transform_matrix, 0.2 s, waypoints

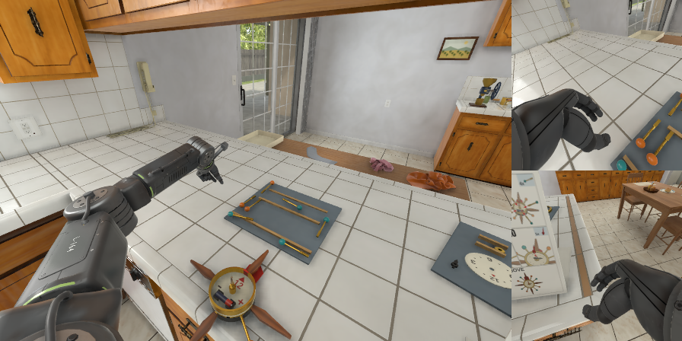R 311 -642 112, 11 60 -79, 78 -55 -31, 32, tips 13 17 104, 20 61 105, 5 62 106, -8 34 55, -18 32 50. L 596 584 155, 38 -25 -89, -25 -95 17, 29, tips 13 -18 104, 20 -60 105, 5 -60 105, -8 -34 56, -18 -33 50. Base. Head 37 29. Camera 126 54 574, 70 53 -48, 60 -80 0
right matrix: 0.615 0.780 0.111 0.311 0.582 -0.545 0.603 -0.642 0.531 -0.306 -0.790 0.112; gripper: 0.032; thumb: 0.013 0.017 0.104; index: 0.020 0.061 0.105; middle: 0.005 0.062 0.106; ring: -0.008 0.034 0.055; little: -0.018 0.032 0.050
left matrix: 0.891 -0.252 0.377 0.596 -0.162 -0.954 -0.254 0.584 0.424 0.165 -0.891 0.155; gripper: 0.029; thumb: 0.013 -0.018 0.104; index: 0.020 -0.060 0.105; middle: 0.005 -0.060 0.105; ring: -0.008 -0.034 0.056; little: -0.018 -0.033 0.050
base: 0.000 0.000 0.000
head: 0.642 0.498

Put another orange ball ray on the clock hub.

right matrix: 0.615 0.781 0.112 0.311 0.581 -0.544 0.605 -0.642 0.533 -0.307 -0.788 0.112; ring: -0.008 0.034 0.056
left matrix: 0.905 -0.216 0.366 0.636 -0.182 -0.975 -0.125 0.569 0.383 0.046 -0.922 0.164; thumb: 0.013 -0.019 0.104; index: 0.020 -0.059 0.106; little: -0.017 -0.033 0.050
head: 0.641 0.498
